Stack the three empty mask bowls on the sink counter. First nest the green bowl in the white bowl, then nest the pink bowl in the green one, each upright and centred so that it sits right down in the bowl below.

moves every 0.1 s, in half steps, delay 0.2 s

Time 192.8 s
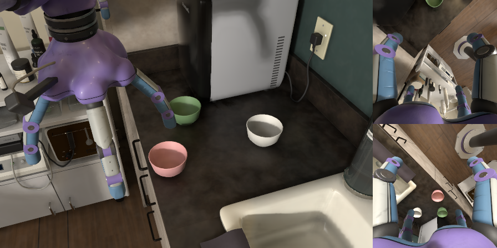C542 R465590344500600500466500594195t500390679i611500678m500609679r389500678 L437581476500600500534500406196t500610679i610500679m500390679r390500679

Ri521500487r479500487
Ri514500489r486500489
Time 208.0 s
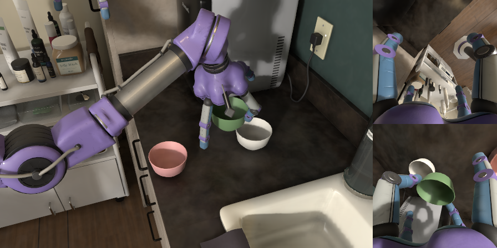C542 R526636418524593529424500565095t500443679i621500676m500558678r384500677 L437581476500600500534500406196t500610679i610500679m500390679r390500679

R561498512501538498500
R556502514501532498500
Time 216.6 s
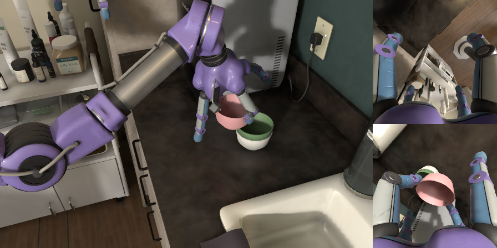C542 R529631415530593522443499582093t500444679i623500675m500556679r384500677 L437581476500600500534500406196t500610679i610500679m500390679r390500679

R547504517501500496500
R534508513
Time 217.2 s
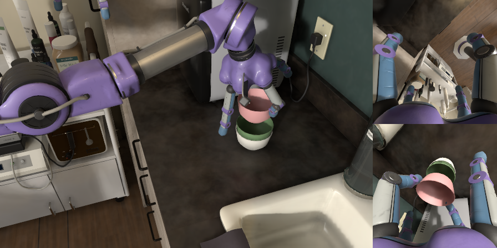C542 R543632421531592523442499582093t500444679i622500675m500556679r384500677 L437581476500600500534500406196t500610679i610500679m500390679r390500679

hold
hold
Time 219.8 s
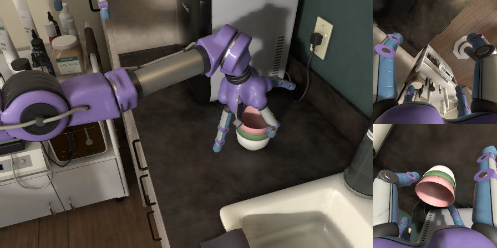C542 R543647421533592521448500585110t500435679i635500667m500565679r362500664 L437581476500600500534500406196t500610679i610500679m500390679r390500679

R470450482i508500493
R461444477500500500500
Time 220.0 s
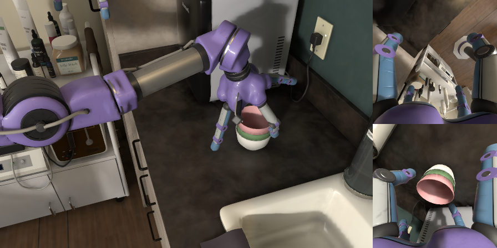C542 R542644420533592521448500585138t500420679i641500662m500578679r356500659 L437581476500600500534500406196t500610679i610500679m500390679r390500679

R452446474r499500499
R442448471500500500500
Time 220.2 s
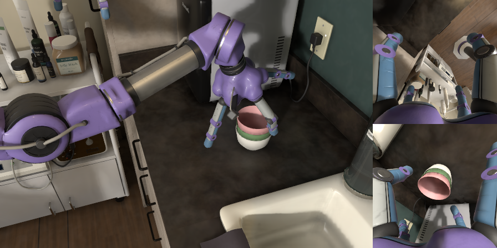C542 R539638418534592521448500586148t500416679i645500658m500584679r355500658 L437581476500600500534500406196t500610679i610500679m500390679r390500679

R432450465501500498500
R425452459
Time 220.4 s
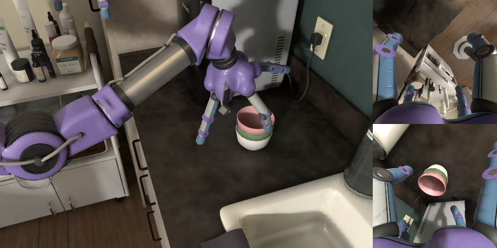C542 R533633415535591521448500586149t500416679i646500658m500584679r355500658 L437581476500600500534500406196t500610679i610500679m500390679r390500679

R423456458
R428460462501500503500
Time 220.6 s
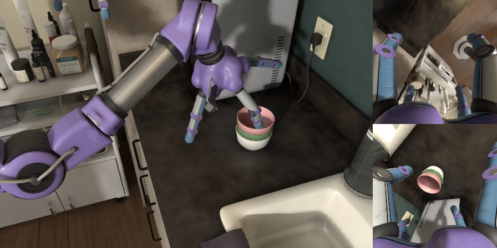C542 R526627411537591521449501586149t500416679i646500657m500584679r354500658 L437581476500600500534500406196t500610679i610500679m500390679r390500679

R442470471
R461480479499498502500
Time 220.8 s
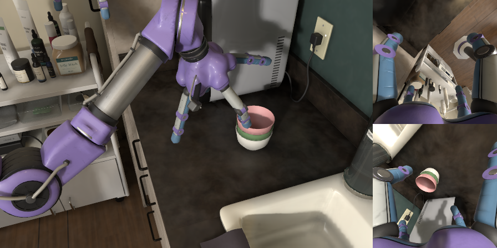C542 R518622407537590521449501586149t500416679i646500657m500584679r354500658 L437581476500600500534500406196t500610679i610500679m500390679r390500679

R478490489
hold
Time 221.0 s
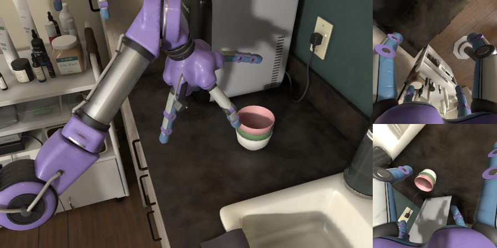C542 R512619404538590522449500586149t500415679i646500657m500584679r354500658 L437581476500600500534500406196t500610679i610500679m500390679r390500679

hold
hold
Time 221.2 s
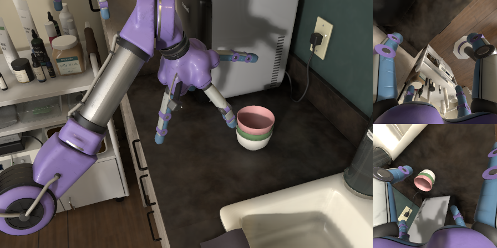C542 R510619403537590522448501586149t500415679i646500657m500584679r354500658 L437581476500600500534500406196t500610679i610500679m500390679r390500679

hold
hold
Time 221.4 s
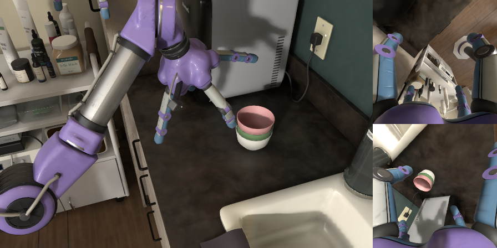C542 R510619403537590522448500585149t500415679i646500657m500584679r354500658 L437581476500600500534500406196t500610679i610500679m500390679r390500679

hold
hold
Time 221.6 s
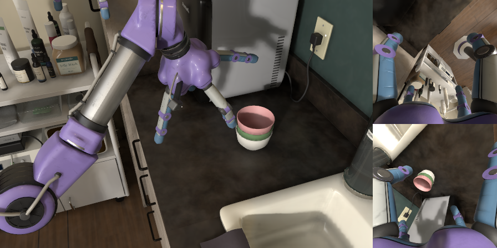C542 R510619403536591522448500585149t500415679i646500657m500584679r354500658 L437581476500600500534500406196t500610679i610500679m500390679r390500679

hold
hold
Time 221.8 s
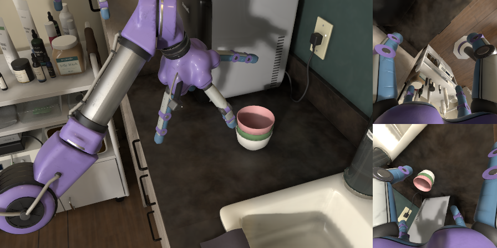C542 R510619403536591522448500585149t500415679i646500657m500584679r354500658 L437581476500600500534500406196t500610679i610500679m500390679r390500679

hold
hold
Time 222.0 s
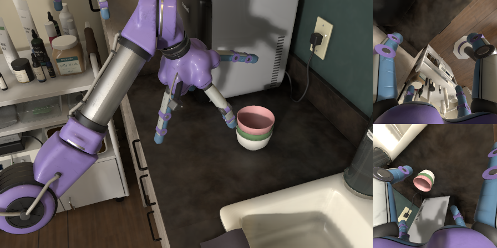C542 R510619403536591522448500585149t500415679i646500657m500584679r354500658 L437581476500600500534500406196t500610679i610500679m500390679r390500679

hold
hold
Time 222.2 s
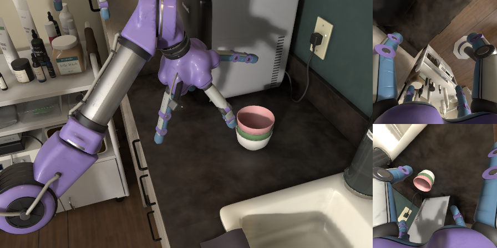C542 R510619403536591522448500585149t500415679i646500657m500584679r354500658 L437581476500600500534500406196t500610679i610500679m500390679r390500679

done
